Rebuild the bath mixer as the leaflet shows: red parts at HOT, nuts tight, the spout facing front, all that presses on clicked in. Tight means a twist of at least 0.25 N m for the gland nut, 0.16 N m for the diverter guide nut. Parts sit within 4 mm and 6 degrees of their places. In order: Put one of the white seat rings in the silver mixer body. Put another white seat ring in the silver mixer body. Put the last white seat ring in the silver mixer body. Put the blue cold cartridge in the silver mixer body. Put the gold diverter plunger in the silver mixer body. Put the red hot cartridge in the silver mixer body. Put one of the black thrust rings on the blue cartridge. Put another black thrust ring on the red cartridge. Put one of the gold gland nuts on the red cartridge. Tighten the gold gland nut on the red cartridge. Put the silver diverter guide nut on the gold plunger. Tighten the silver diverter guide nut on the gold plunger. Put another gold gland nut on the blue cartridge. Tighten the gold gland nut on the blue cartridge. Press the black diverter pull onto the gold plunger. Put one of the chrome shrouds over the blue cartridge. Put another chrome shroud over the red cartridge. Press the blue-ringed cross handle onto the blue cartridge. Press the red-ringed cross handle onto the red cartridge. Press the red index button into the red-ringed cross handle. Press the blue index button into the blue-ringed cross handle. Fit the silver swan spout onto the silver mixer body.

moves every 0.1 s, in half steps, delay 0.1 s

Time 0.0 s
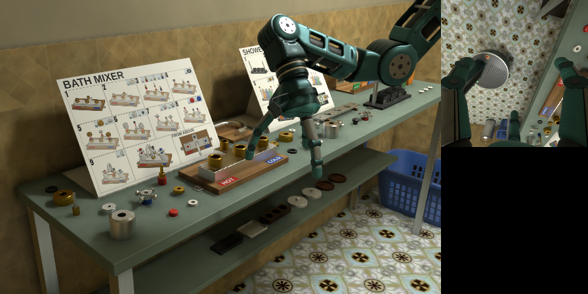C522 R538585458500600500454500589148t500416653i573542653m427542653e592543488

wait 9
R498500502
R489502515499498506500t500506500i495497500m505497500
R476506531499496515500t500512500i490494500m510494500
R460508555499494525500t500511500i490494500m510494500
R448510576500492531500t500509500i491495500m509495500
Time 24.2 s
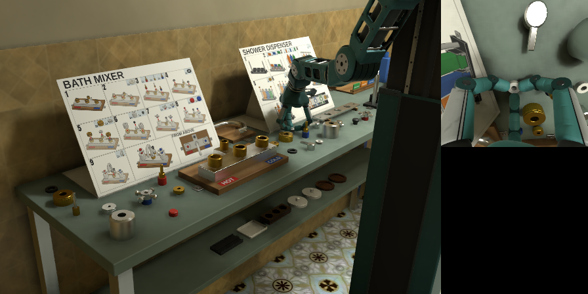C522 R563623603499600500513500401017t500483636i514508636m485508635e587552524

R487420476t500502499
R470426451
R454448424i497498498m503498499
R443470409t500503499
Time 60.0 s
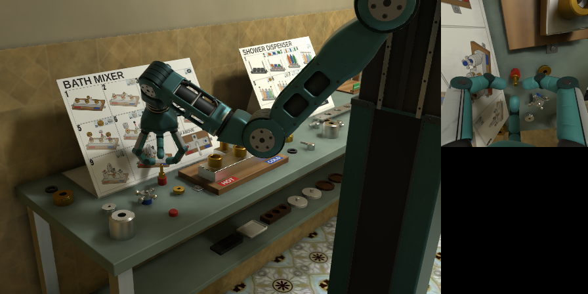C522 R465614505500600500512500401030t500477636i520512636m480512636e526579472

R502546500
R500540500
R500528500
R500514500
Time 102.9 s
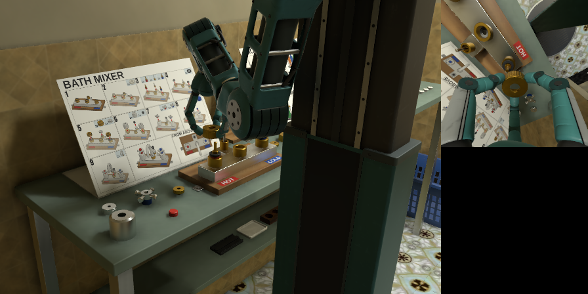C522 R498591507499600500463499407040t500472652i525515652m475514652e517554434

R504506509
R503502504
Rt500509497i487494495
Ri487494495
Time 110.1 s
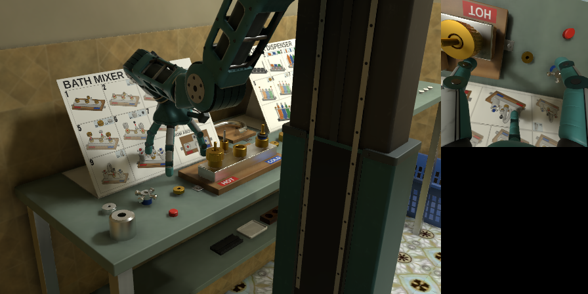C522 R477607506500600499411500454148t500420654i573542652m427542652e501546445

R564498463t500496498
R532502428t500497498
R488502421
R442502436t500506502
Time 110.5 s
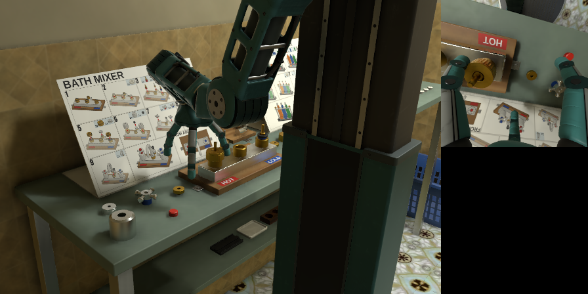C522 R485607496500600500411500454148t500408649i573542652m427542652e509552435

R418500476t500509504
R418498537t500510504
R451498579t500508503
R512500579t500502501
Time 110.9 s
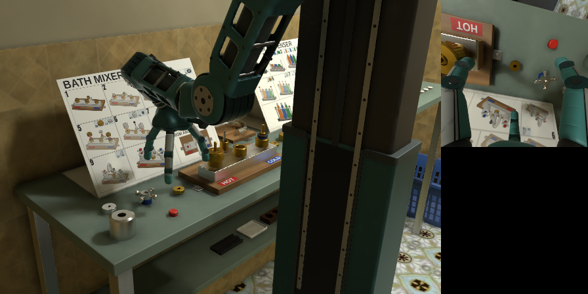C522 R472607499501600500411501454148t500418653i573542652m427542652e499546442

R560500547t500498500
R578498503t500497499
R564498463t500497499
R533500430t500498499
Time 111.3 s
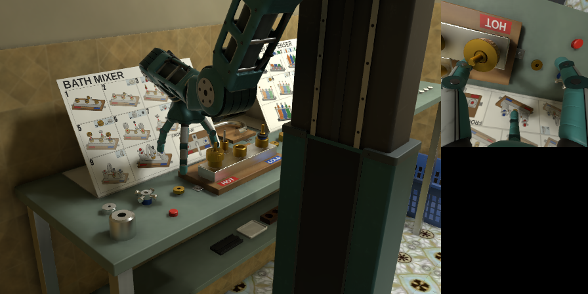C522 R485607504500600500412499453148t500413651i573542652m427542652e506549441

R487500423
R440502437t500506502
R415502474t500509504
R418498537t500510504
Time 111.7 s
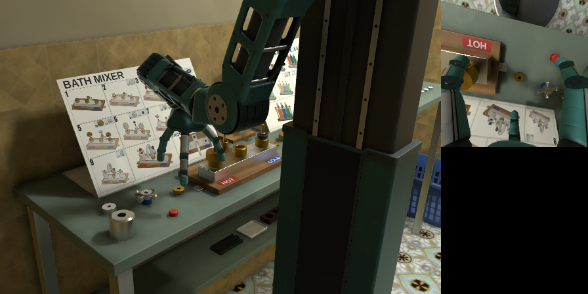C522 R478607491501600499411500455148t500412651i573542652m427542652e505551435

R451498579t500508503
R513500577t500501500
R564500546t500498499
R587498505t500497499
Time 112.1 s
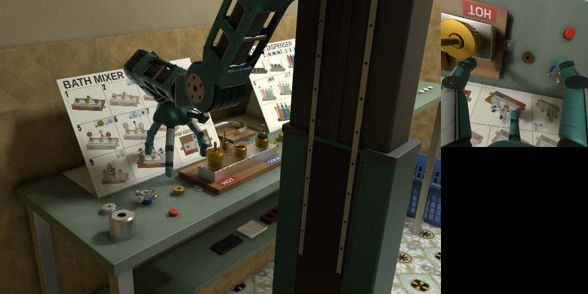C522 R477607506500600499411500454148t500419653i573542652m427542652e501546445

R578498480t500497499
R544500475t500498499
Rt500499500
hold
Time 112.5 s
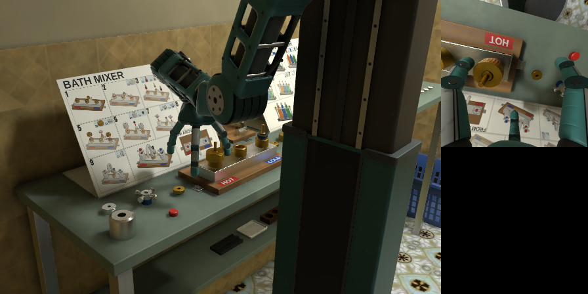C522 R488607503500600500411500454148t500415652i573542652m427542652e508550440

hold
R500500502t500501500
hold
R504498499
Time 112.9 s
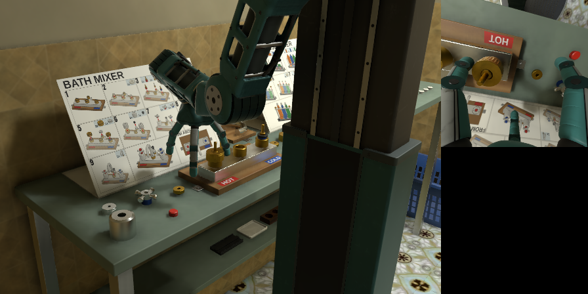C522 R487607504500600500411500454148t500416652i573542652m427542652e508550440

hold
hold
hold
hold
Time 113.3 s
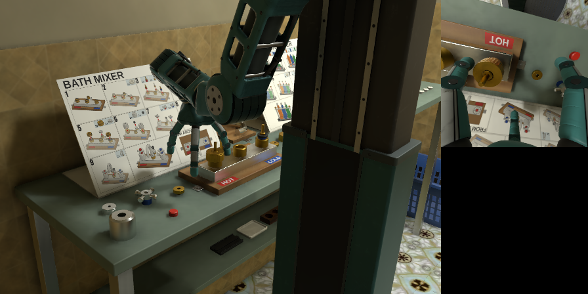C522 R488607504500600500411500454148t500416652i573542652m427542652e508550440

R491502463
R476502429500502500500
R449502429
R420500459t500506503
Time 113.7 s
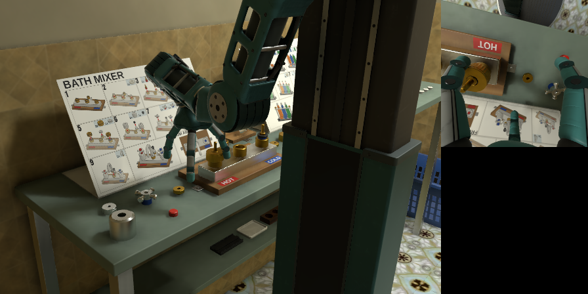C522 R483607493500600500411500455148t500411650i573542652m427542652e508552434

R418500520t500507503
R441502571
R500500582t500501500
R553498561t500499499
